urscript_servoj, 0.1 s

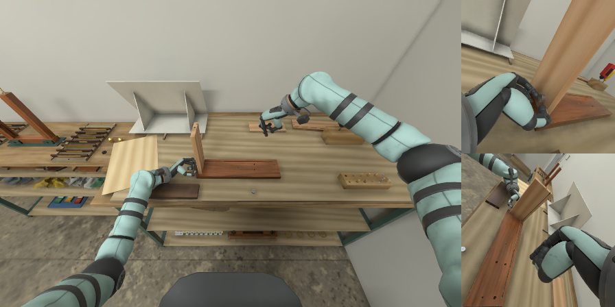R joints 71 49 -49 82 116 -82 0, 564 -131 218, -1 -2 -100, 41 91 -2, 0, tips 17 37 67, 14 40 104, 5 37 62. L joints 22 14 3 76 102 -66 21, 539 140 49, -3 -95 -31, -100 3 1, 10, tips 15 -24 90, 14 -57 92, 5 -36 63. Torso joints 296. Base. Head 0 42. Camera 116 0 585, 69 0 -72, 0 -100 0
servoj([1.2443, 0.8576, -0.8519, 1.4243, 2.0293, -1.4353, -0.0049]) # right
rq_move(255) # right
set_thumb([0.017, 0.037, 0.067]) # right
set_index([0.014, 0.040, 0.104]) # right
set_middle([0.005, 0.037, 0.062]) # right
servoj([0.3799, 0.2529, 0.0516, 1.3228, 1.7753, -1.1457, 0.3733]) # left
rq_move(222) # left
set_thumb([0.015, -0.024, 0.090]) # left
set_index([0.014, -0.057, 0.092]) # left
set_middle([0.005, -0.036, 0.063]) # left
set_torso([0.296])
set_base([0.000, 0.000, 0.0000])
set_head([-0.0014, 0.7325])

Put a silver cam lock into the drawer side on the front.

servoj([1.2437, 0.8588, -0.8516, 1.4263, 2.0291, -1.4349, -0.0043]) # right
set_thumb([0.017, 0.038, 0.067]) # right
set_middle([0.006, 0.037, 0.062]) # right
servoj([0.3775, 0.2490, 0.0479, 1.3292, 1.7692, -1.1420, 0.3759]) # left
rq_move(229) # left
set_thumb([0.014, -0.024, 0.089]) # left
set_index([0.014, -0.053, 0.091]) # left
